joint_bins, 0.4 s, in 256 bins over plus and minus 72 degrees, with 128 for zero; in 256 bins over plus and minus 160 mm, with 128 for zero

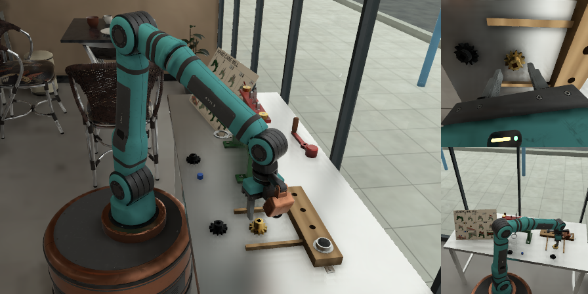R joints 48 2 114 0 64 27, 452 -427 67, 0 0 -100, 96 27 0, 54. Base. Camera 156 -1301 810, 16 85 -50, 99 -16 5

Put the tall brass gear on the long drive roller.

128 130 132 128 122 127 124 128 128 128
